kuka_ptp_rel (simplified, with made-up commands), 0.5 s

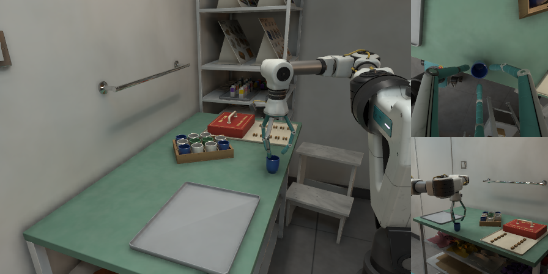R joints 86 103 -77 130 -87 91 -43, 300 -399 86, 0 -1 -100, -34 -94 0, 57, tips 0 -35 199, 30 17 200, -30 18 199. Torso joints 267. Base. Camera 295 627 548, 23 -90 -37, -97 -24 -3

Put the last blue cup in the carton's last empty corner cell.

PTP_REL {A1 -0.52, A2 0.01, A3 -0.61, A4 -0.03, A5 -0.62, A6 -0.92, A7 -0.06}
GRIP(57.0)
